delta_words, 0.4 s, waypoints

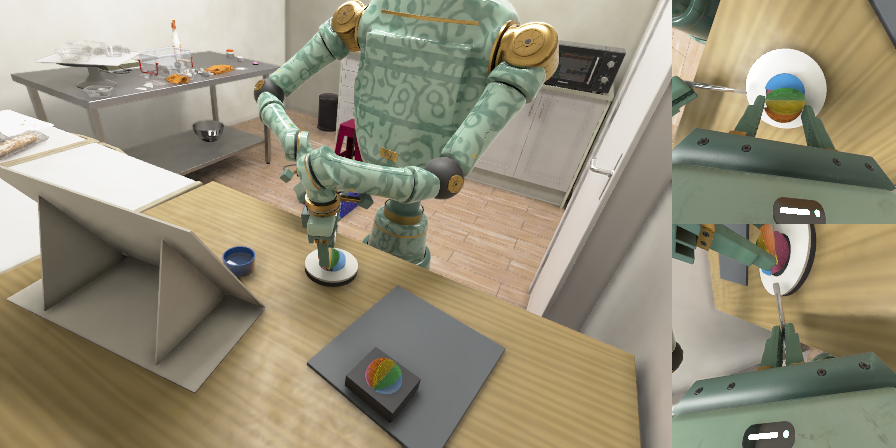R 30 497 801, 49 64 -59, -72 68 14, 6. L 17 503 670, 11 99 12, -15 13 -98, 52. Base. Camera 554, 4 54 84, 100 -7 0

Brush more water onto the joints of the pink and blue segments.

R right 16 down 5 near 5 tipaway 0 close 6 L right 0 close 1 B500500500
